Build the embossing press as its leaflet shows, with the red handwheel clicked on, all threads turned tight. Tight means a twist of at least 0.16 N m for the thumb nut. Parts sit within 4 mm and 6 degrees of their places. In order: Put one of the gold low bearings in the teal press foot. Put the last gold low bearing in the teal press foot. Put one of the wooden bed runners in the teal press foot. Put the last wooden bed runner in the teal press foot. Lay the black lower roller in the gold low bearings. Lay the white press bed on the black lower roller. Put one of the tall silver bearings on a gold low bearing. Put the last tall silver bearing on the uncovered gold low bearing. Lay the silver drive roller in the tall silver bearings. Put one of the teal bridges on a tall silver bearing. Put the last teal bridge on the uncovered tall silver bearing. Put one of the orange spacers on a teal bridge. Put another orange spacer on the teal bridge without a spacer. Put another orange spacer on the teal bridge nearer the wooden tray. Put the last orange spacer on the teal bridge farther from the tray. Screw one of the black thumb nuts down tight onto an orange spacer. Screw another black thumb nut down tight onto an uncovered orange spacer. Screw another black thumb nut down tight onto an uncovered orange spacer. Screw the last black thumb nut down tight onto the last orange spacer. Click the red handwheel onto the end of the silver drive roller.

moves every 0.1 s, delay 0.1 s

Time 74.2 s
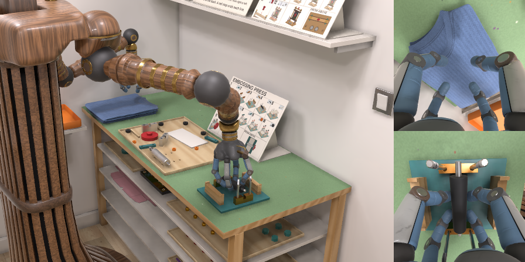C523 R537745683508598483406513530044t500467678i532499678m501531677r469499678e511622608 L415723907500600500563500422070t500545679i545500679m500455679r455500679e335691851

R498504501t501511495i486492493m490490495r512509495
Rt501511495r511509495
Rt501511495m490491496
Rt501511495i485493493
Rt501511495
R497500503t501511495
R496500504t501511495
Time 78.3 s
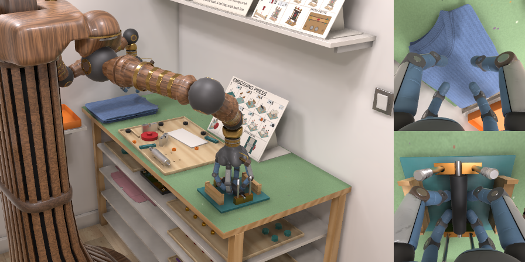C523 R537749682503600492405505531046t500466679i533500679m502531677r469498678e507625602 L415724907500600500563500422070t500545679i545500679m500455679r455500679e335691851

R499477500t500498500i502499500m499502500r497501500
R499468500t500498499i502500499m499502499
R499463499i503501500m499503500r496501500e498474498
R499460500t500499500m499503501e498470499
R499461502t500499501i502501501m500503502r497501501
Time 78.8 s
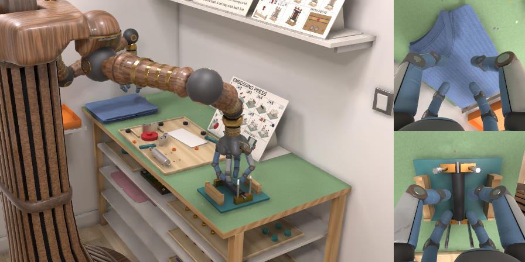C523 R537735682504600492405506531053t500462678i536499678m501535677r465499678e505616600 L415723907500600500563500422070t500545679i545500679m500455679r455500679e335690851

R498464510500499501500
R496469521m500502501r498500501
R492481538501497501500i501500500
R490494552501496501500r499500500e527504538
R489500558501496501500e530508546
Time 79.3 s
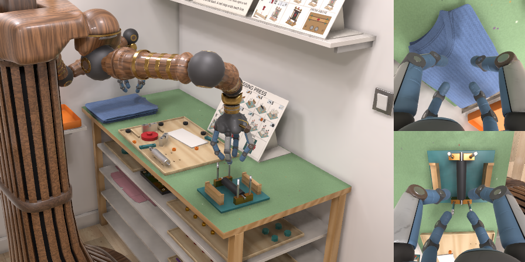C523 R535718692503600493404505528057t500461679i538500679m500538679r462500679e508606604 L415723907500600500563500422070t500545679i545500679m500455679r455500679e335690851

R489501558501496500500e528511548
R488502557501496500500e525512547
R488503556502496501500e522513548
R488504556502496501500e519514549
R488505556502496500500e517513552
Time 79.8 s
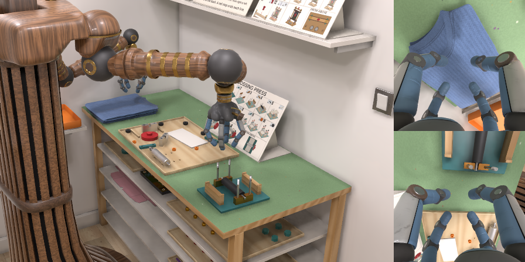C523 R529719725502600495402503521058t500461679i539500679m500538679r461500679e522611631 L415724907500600500563500422070t500545679i545500679m500455679r455500679e335691851

R489506556502495500500
R489507556502495500500
R488509555502496500500e508518553
R489509555502496500500e505514555
R489510555502496500500e501515555 Le503501501
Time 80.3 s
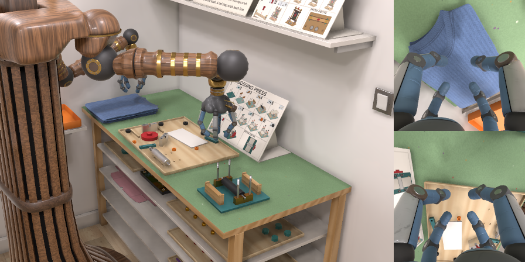C523 R524723754502600497401502513058t500461679i539500679m500538679r461500679e529619660 L415724907500600500563500422070t500545679i545500679m500455679r455500679e335690851

R489511555502496501500e498519555
R490511555502496500500e495518553
R490512553502496500500e492517553
R490515550502496500500e490516548
R491518543502497500500
